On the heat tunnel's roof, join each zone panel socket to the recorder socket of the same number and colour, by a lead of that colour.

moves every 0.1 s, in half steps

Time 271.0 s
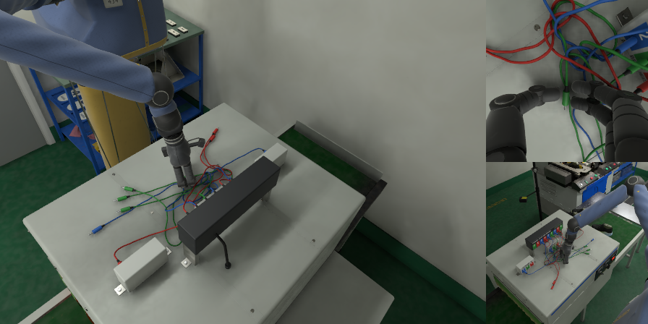C548 R475720423521598499515496401014t500479659i515516660m485516660e367578402

Rt500504500i500495500m500495500
Rt500504500i500495500m500495500
Rt500504500i500495500m500495500
Rt500505500i500495500m500495500
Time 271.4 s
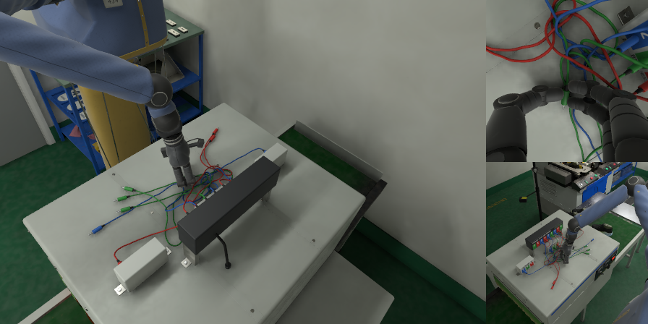C548 R475721422521598499515496401005t500483659i515510660m485511660e366579402

Rt500500499i500495500m500500499
Rt500505497i500497498m500496498
Rt500513492i500491494m500489494
Rt500520488i500486490m500484491
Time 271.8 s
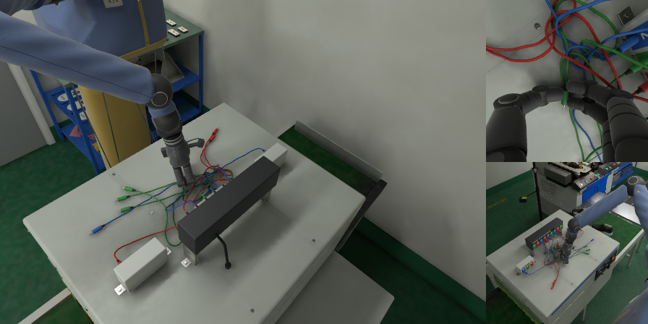C548 R475721423521598499515496401003t500484659i515508661m485510660e367579402

R502494504t500521486i500484490m500482490
R506480510500502500500
R512466518500510500500t500521486m500481489
R523458529498534500500e516520498
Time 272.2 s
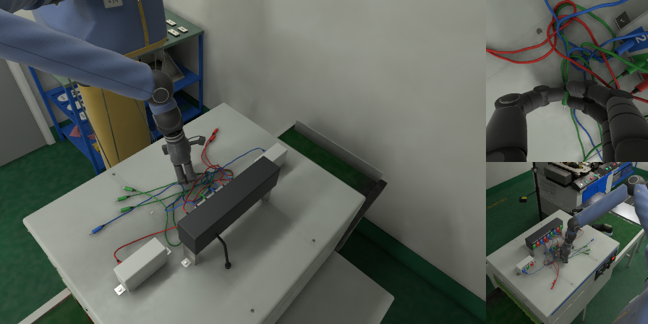C548 R476718424521598499512496401002t500485660i515508661m485511661e367577402

R533458537496560502500i500484489e538532497
R535468539496574504500
R537476537496578504500
R535482535496580506500
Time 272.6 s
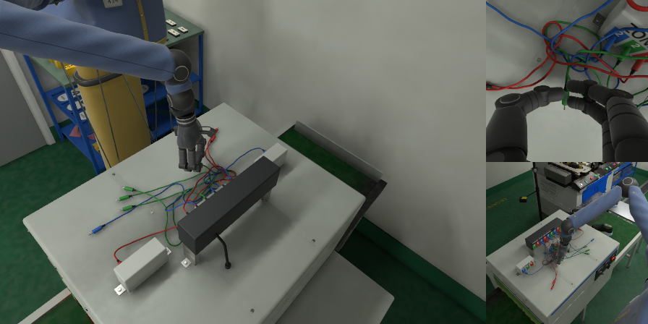C548 R483711430516598488465494407002t500485660i515508661m485511661e379580404

R535484533496584506500
R533488531496586508500e605496533
R533490533498588508500e603496537
R533492533500592508500e605478549
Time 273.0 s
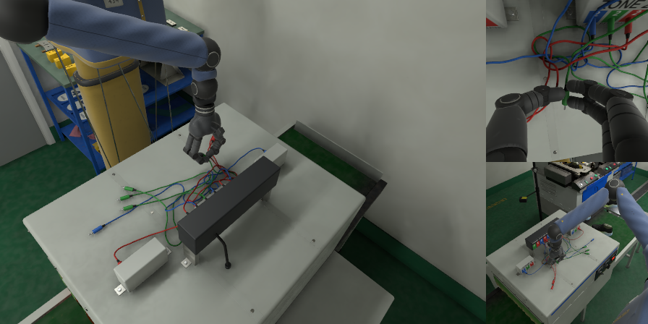C548 R489709435503598481422491438002t500485660i515508661m485511661e400578410

R533492531500596506500e597464555
R533492529500596506500e585462556
R533492527502594506500e567494538
R531492527504594506500e551506527
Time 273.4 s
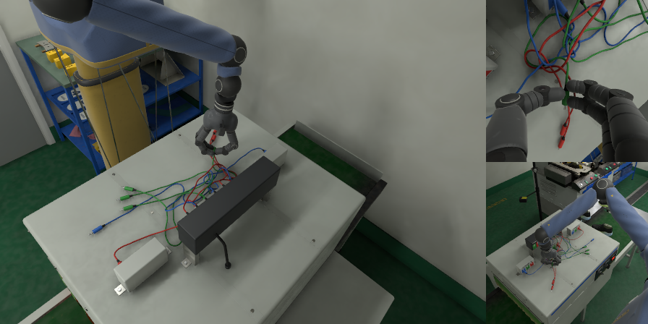C548 R495708441486598486401487502002t500485660i515508661m485511661e418572421

R529496523506596504500e532514515
R529494523506596502500e516530500
R531496525506594502500e502534490
R531494525506596500500e496528488
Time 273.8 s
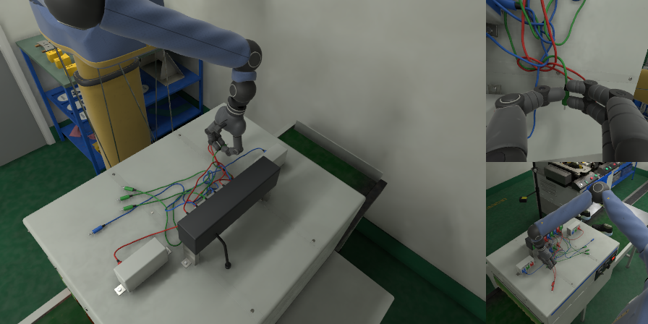C548 R502707447480598505431482570002t500485660i515508661m485511661e422576422

R531496525506594500500e483538478
R533496525508594498500e467554465
R535498527508596496500e459568459
R537498527506596496500e453568459
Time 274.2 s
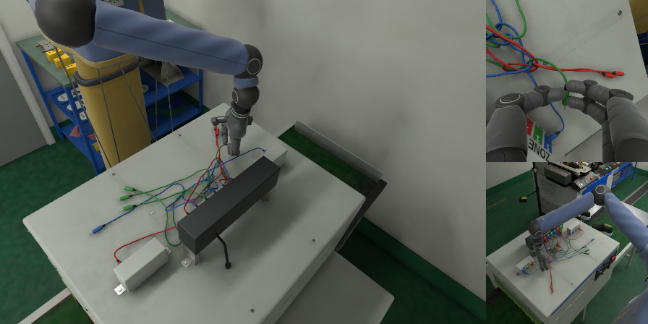C548 R510707452490597521491478597002t500485660i515508661m485511661e416585416

R541500527504596494500e457566465
R549502527504592494500e467562473
R563512524504580494500
R571524520502562494500
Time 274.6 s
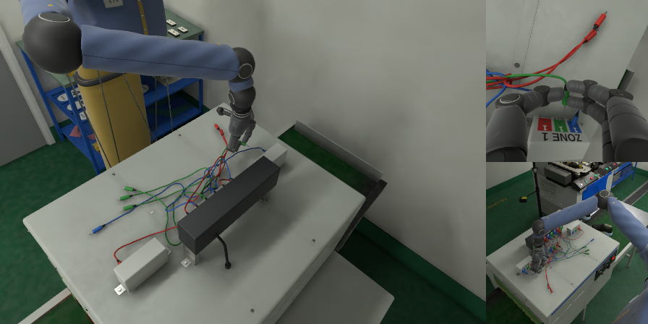C548 R520708457508597524550475583002t500485660i515508661m485511661e411597411

R564538500502534496500e522564503
R546540483
R527530477
R518512484498500498500
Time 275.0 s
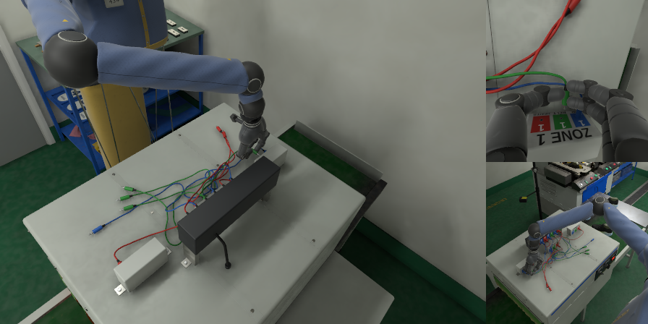C548 R530715455512596524561474574002t500485660i515508661m485511661e416606412

R508502494
R504498502
R502498504
hold
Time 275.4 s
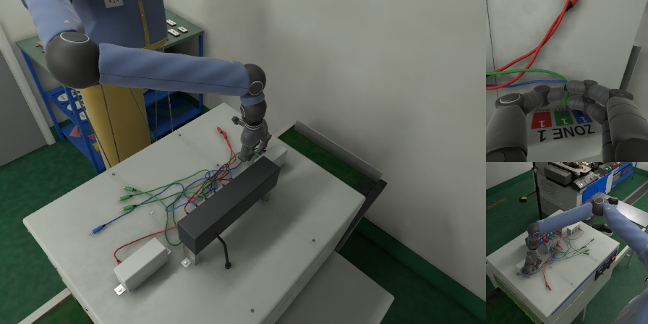C548 R532716453513596523561474575002t500485660i515508661m485511661e416606413

hold
hold
hold
hold
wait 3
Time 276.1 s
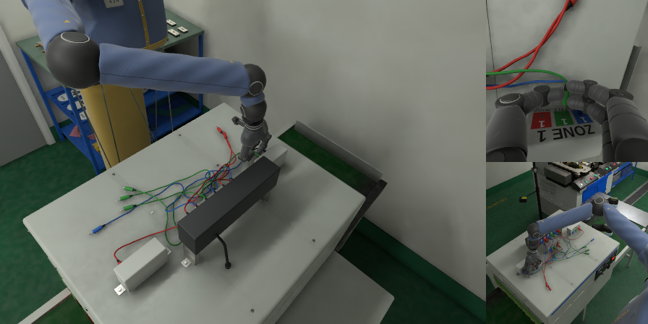C548 R532717453513596523561474575002t500485660i515508661m485511661e416606413

R502498502498504498500
R504500498496508496500
R504502496494512496500
R506500496496508496500
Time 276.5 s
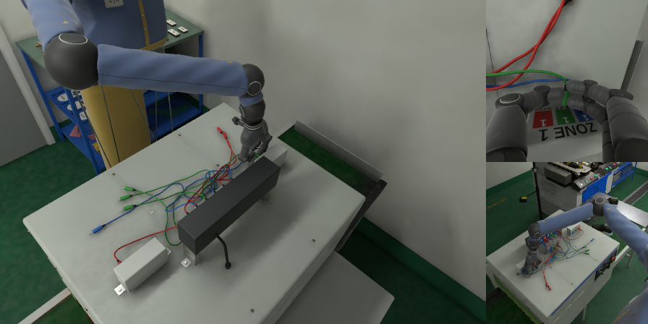C548 R533717452516597520564474572002t500485660i515508661m485511661e415607412

R508498496
R508498496
R508498496
R508498498
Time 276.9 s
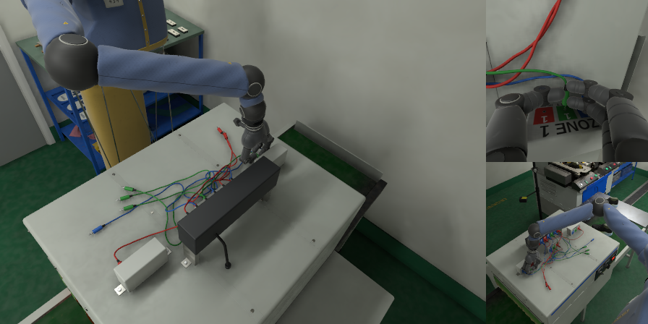C548 R535717450517597520565474571002t500485660i515508661m485511661e416607412

R508496496
R508496496
R510498494
R510498494
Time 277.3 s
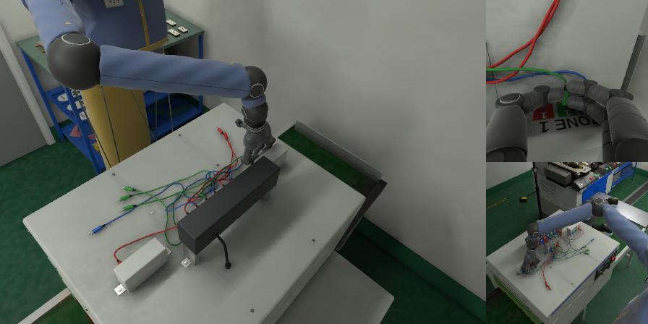C548 R536717449517597520565474572002t500485660i515508661m485511661e417607413

R510496494
R512498492
R512498492
R512496492
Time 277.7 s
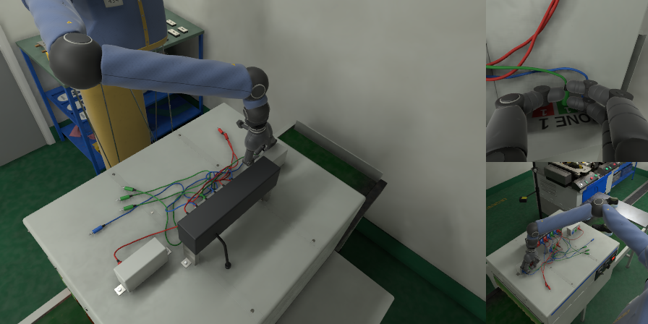C548 R537717448517597520564474572002t500485660i515508661m485511661e418608413

hold
R510496494
R506496496
R504496498
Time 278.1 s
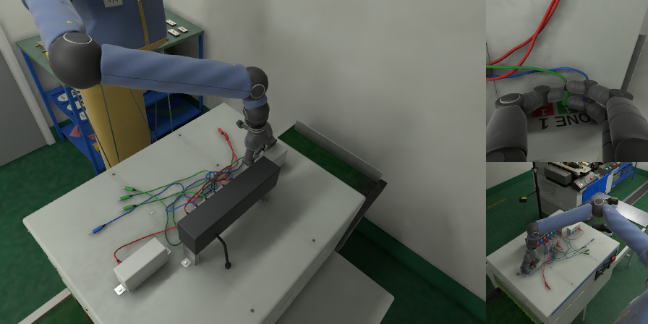C548 R537717448517597519564474572002t500485660i515508661m485511661e418608413

R502496500
R500496502
R500496504
hold
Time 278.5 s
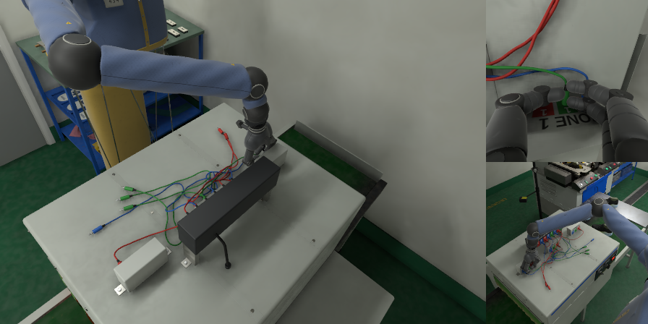C548 R537717448518597519564474572002t500485660i515508661m485511661e417608413

hold
Rt500513492i500489494m500488494
Rt500502499i500498499m500498499
Rt500499500i500501500m500501500
Rt500497500i500503500m500503500
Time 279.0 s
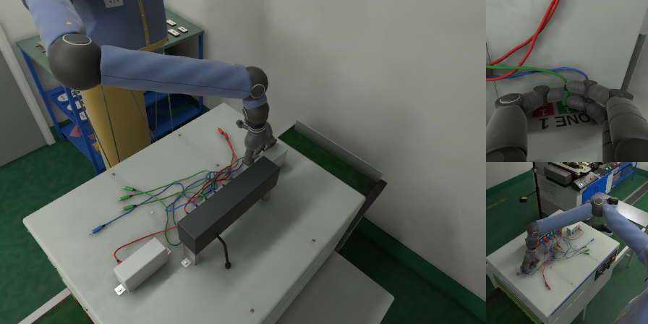C548 R537717448517597519564474572003t500485660i515508661m485511661e417607413

Rt500496500i500504500m500504500
Rt500494500i500509500m500508500
Rt500487500i500516499m500517499
Rt500488499i500516499m500521498
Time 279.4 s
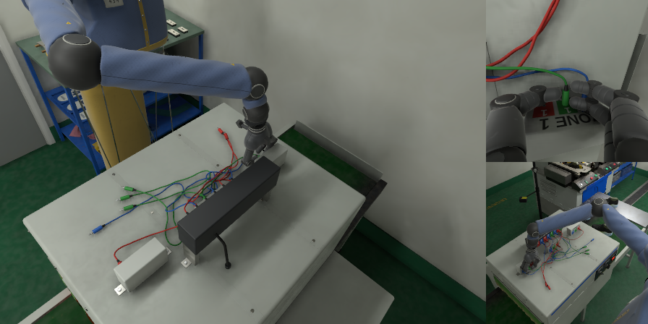C548 R537717448517597519565474572018t500477660i515517661m485518661e417608413

Rt500492499m500519498
Rm500513499
hold
Rt500501500
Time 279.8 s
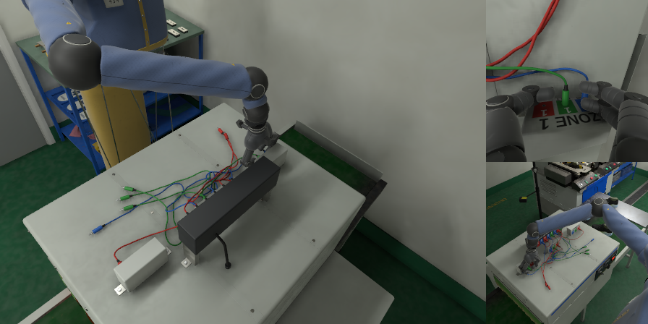C548 R537717448517597520565474572040t500469659i515528660m485535659e417608413

Rt500501500m500501501
Rm500499501
Rm500497501
Rm500496501
Rm500495501
R498498502m500495500
R498492502m500495500
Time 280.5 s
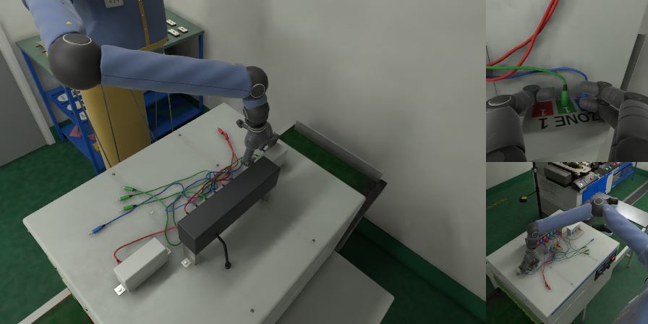C548 R537717448517597519565474572038t500470659i515528660m485532660e417607413

R496474506m500495500
R488458514498490502500e500470502
R477450529494460504500e516446514
R467456539492432506500m500500499e531440523
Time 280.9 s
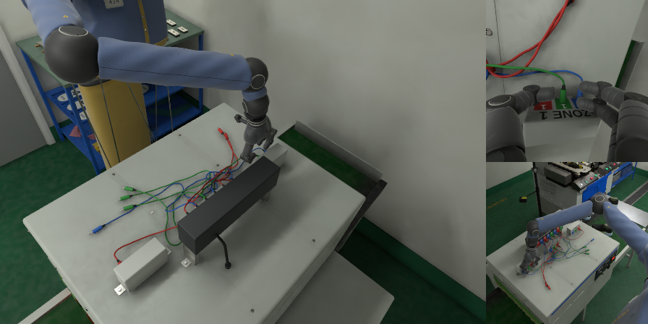C548 R534710451514597520556476580035t500470659i515528660m485527660e417601414

R465468543488416506500m500501500e543438533
R467480541486408506500e545438537
R469486539486404504500m500501500e545436541
R469490535486404500500
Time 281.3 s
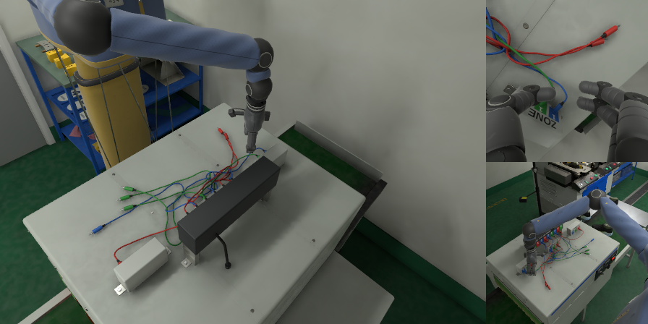C548 R527706458500599515497485599036t500470659i515528660m485528660e425587420

R467492535486406498500
R469492535486408496500
R469494533486406494500e511448524
R469496533490408492500e498454514
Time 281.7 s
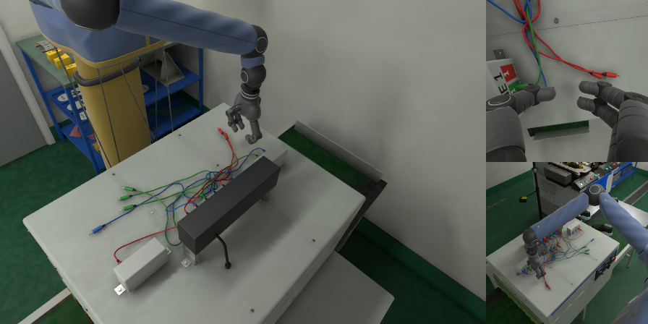C548 R520705464497600503435496576036t500470659i515528660m485528660e428576426

R469496535492406488500e486462504
R467498533494406488500e476468497
R465498533496408486500e468472491
R463498535498408486500
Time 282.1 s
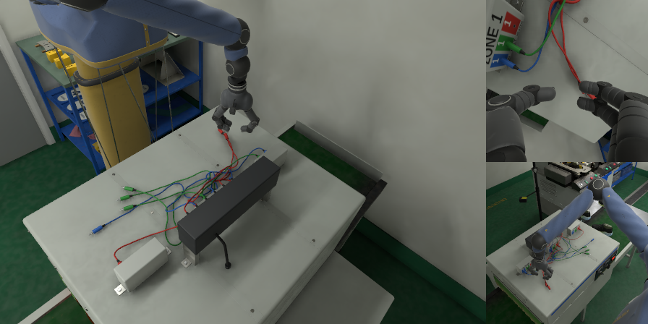C548 R513705471506600499402506517036t500470659i515528660m485528660e423567426

R461502537502410488500
R459508541504418488500
R461514539504440492500e467506479
R465522535502462496500e484510486
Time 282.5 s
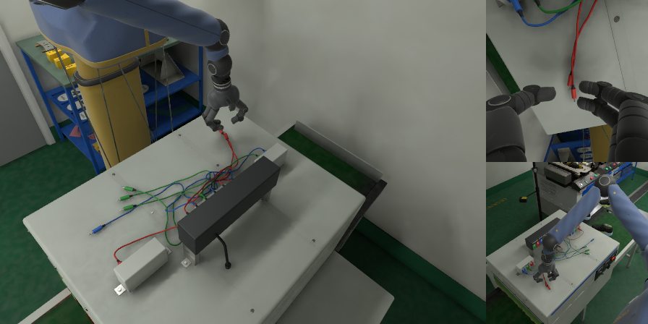C548 R505707478514599505409515461036t500470659i515528660m485528660e415565422

R481524523502482498500e496516490
R492520514
R498510504
R498504502
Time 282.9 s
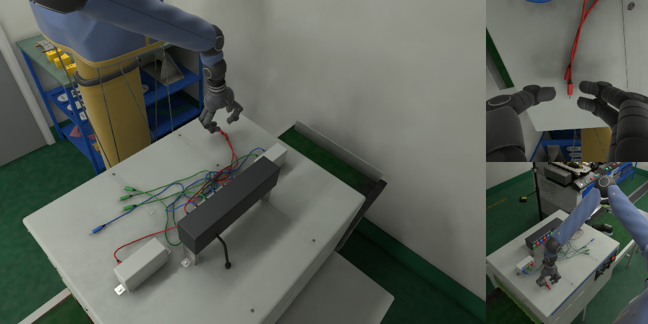C548 R502711481514599507413516454036t500470659i515528660m485528660e415567421

hold
hold
hold
R500502504498498502500t500503500i500497500m500498500
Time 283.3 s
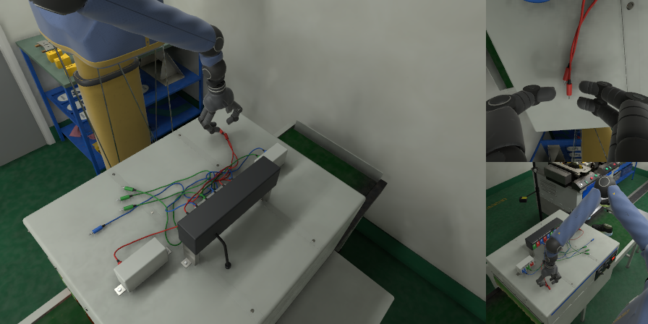C548 R502712481514599508412516454036t500470659i515528660m485528660e415568421

R500506506494496502500t500511500i500489500m500489500
R500510506494496502500t500512500i500488500m500488500
R498514506494496502500t500510500i500490500m500489500
R496516506494496504500t500501498i500497498m500498498
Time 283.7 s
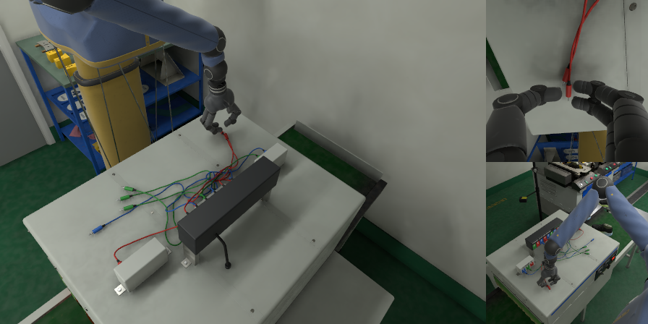C548 R502713481513599505413514452016t500480659i515519660m485519660e419568423

R496518506494496502500t500497500i500497500m500497500
R498518504496498502500t500501500
R500518504
R500514504t500507497i500495498m500495498
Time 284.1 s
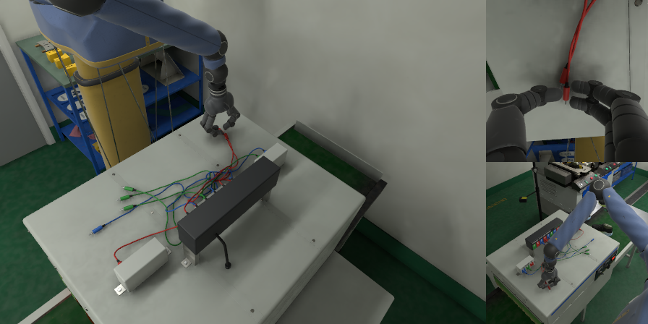C548 R501718481511599502414510450011t500482659i515515660m485515660e422570424

R500512504t500502500i500500499m500499500
R500508504i500501500m500501500
R500506504500498500500m500502501
R498504502
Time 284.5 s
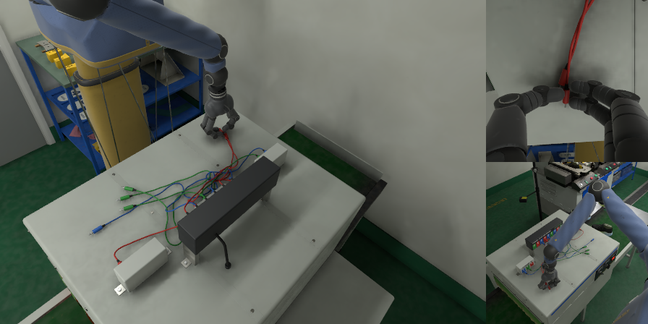C548 R501721481511599502414510449008t500484659i515514660m485514660e423572424

R494500498498496502500
R488500496498494502500
R486500496498494502500
R488502496498496502500
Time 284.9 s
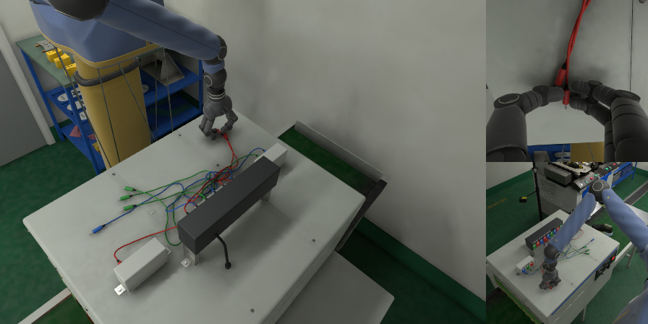C548 R499721480509600502416509446008t500484659i515515660m485515660e422571424

R492502498498496502500
R496500500498498502500
R498498502
hold
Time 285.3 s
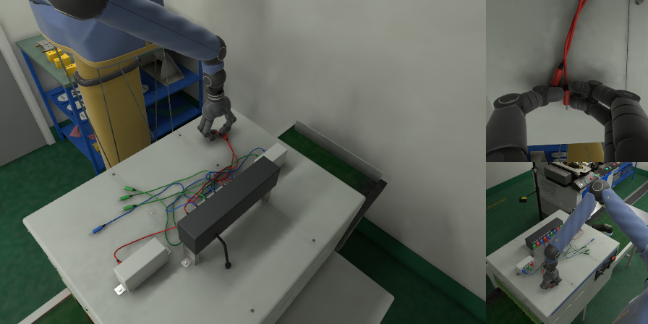C548 R498722479508600501417507445008t500484659i515515660m485515660e423571424

hold
hold
hold
R500500502
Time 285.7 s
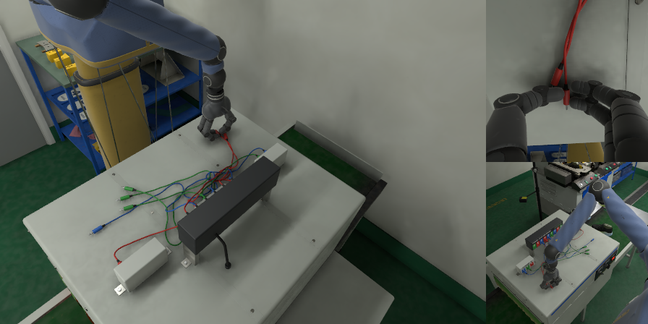C548 R498722479508600501417507445008t500484659i515515660m485515660e423571424

hold
hold
hold
hold
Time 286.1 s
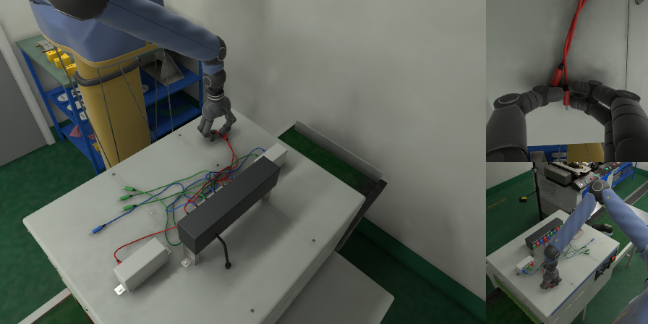C548 R498722479508600501417507445008t500484659i515515660m485515660e423571424

R500498500498494500500t500499500
R502496500496488498500
hold
hold
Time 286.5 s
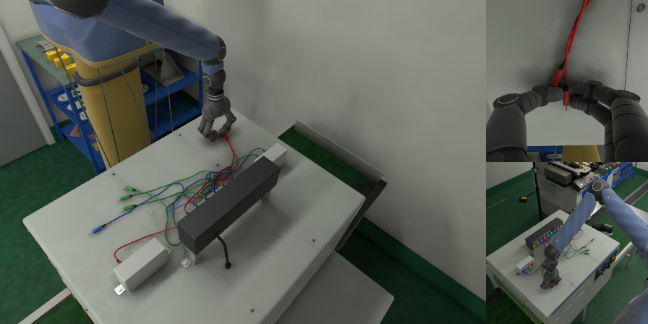C548 R498722479509600500420507441009t500483659i515515660m485515660e423571424

hold
Rt500501500
Rt500505500i500495500m500495500
hold
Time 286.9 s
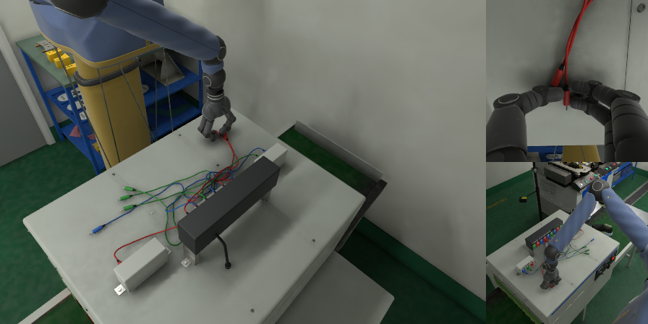C548 R498722479509600500420507441007t500484659i515514660m485514660e423571424

Rt500502500i500495500m500498500
R500498502t500499499i500495500m500501499
Rt500504497i500497498m500496498
Rt500512493i500493495m500490495
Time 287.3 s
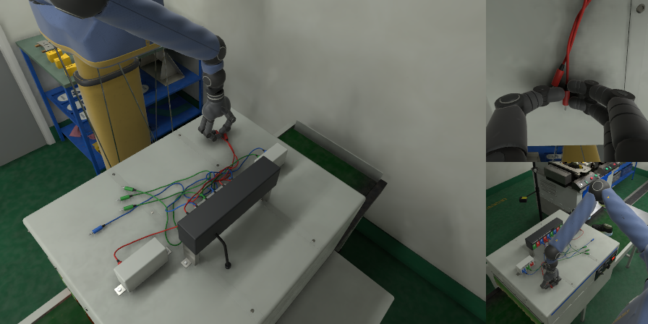C548 R498722479509600500420507441004t500485659i515509660m485513660e423571424

Rt500519488i500488492m500484492
Rt500520486i500486491m500484491
Rt500521486i500485491m500483491
Ri500485490
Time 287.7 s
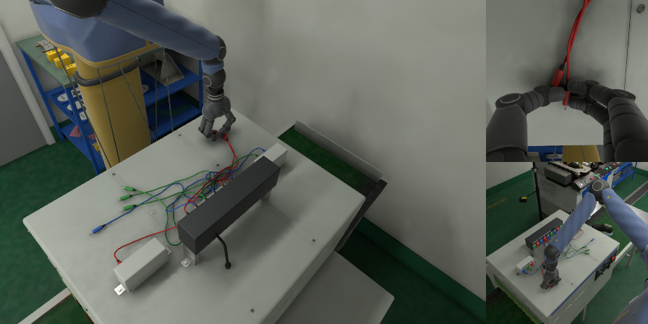C548 R499722479509600500420507441003t500486659i515510660m485513660e423571424

hold
hold
R502480500e496486504
R506462498500508500500
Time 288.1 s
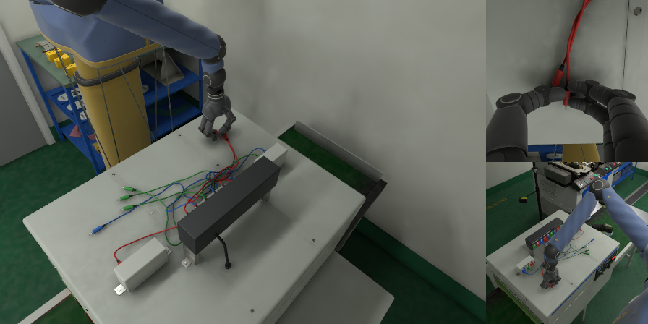C548 R499719478509600500420507441003t500486660i515510660m485513661e423569425

R512448494498538504500
R514450490496570508500
R520456485496590510500e522494517
R522468481498594510500e522504513
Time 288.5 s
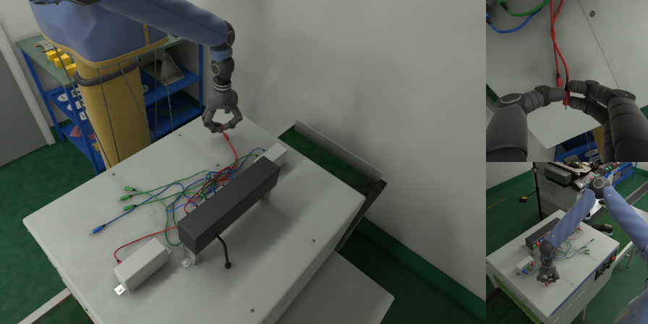C548 R502710475502600495401502488003t500486660i515510660m485513661e424565427

R519476479500594512500e518514506
R517480478500594512500e514524500
R517484478502594510500e508532492
R517488478504594510500e500540484
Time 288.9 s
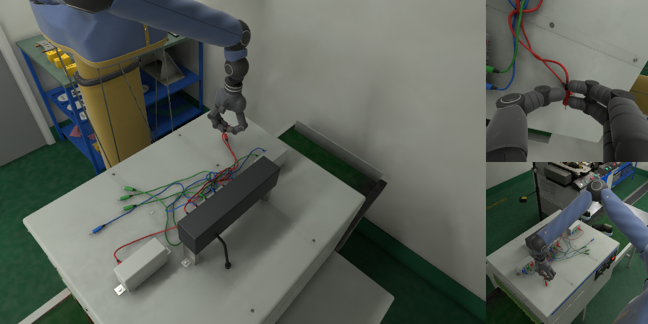C548 R506707470492600499416493553003t500486660i515510660m485513661e426569427

R517490476506594508500e491544478
R517492476508594508500e485552472
R517492476508594506500e473552465
R515494476510592504500e463554461
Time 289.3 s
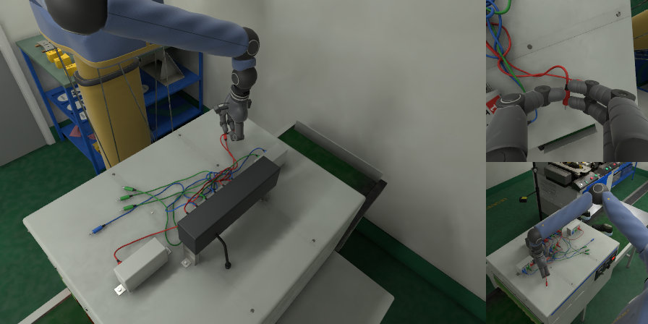C548 R509705465490599510461486591003t500486660i515510660m485513661e422578421

R517496474510594502500e453556457
R517500474510592500500e449560457
R519504471510594498500e441564456
R521510469510592496500e441566460
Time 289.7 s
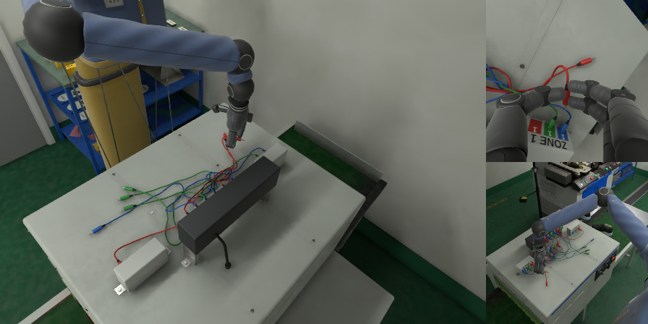C548 R513706459500598522526479594003t500486660i515510660m485513661e412589413

R529522461508580496500e455564469
R537534457506562496500e475560481
R539544463502534496500e500550494
R535544467500514498500e516536504
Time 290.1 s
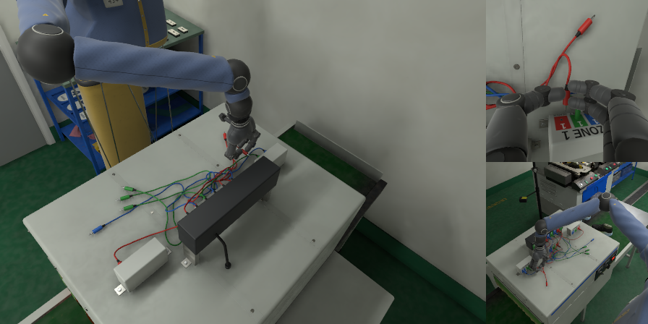C548 R522714449513596523565474572003t500486660i515510660m485513661e406601408

R527532477
R520514483t500521485i500483490m500481489
R510502494
R504498498
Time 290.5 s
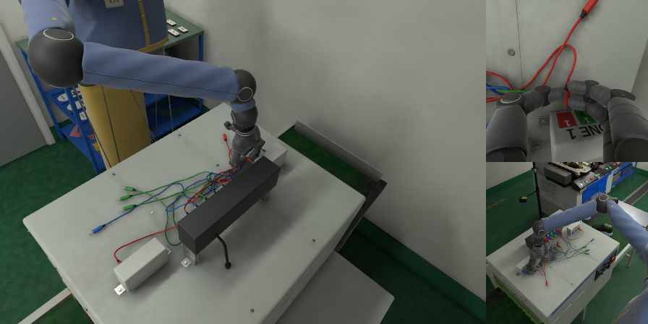C548 R525717446513596523565474571003t500486660i515510660m485512661e409603410

hold
hold
hold
hold
